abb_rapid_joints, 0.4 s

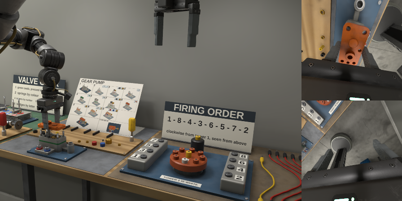R joints -30 147 39 90 -82 46 128, 499 -389 486, 0 0 -100, 0 -100 0, 110. L joints 92 39 -113 130 -72 -13 117, 387 257 115, 0 0 -100, -87 -49 0, 58. Torso joints 864. Camera 36 -891 484, 60 77 -22, 79 -61 3
T_ROB_R: MoveAbsJ [-30.3,146.8,39.2,90.2,-82.2,46.2,127.9], vmax, fine, tool0;
T_ROB_R: g_MoveTo 110.0;
T_ROB_L: MoveAbsJ [92.1,39.3,-113.4,129.6,-71.6,-12.7,117.1], vmax, fine, tool0;
T_ROB_L: g_MoveTo 57.8;
Set_torso [864.3];

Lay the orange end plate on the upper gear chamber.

T_ROB_R: MoveAbsJ [-30.3,146.7,39.2,90.3,-82.2,46.2,127.9], vmax, fine, tool0;
T_ROB_L: MoveAbsJ [91.5,39.2,-113.5,129.1,-71.4,-13.3,116.7], vmax, fine, tool0;
T_ROB_L: g_MoveTo 47.8;
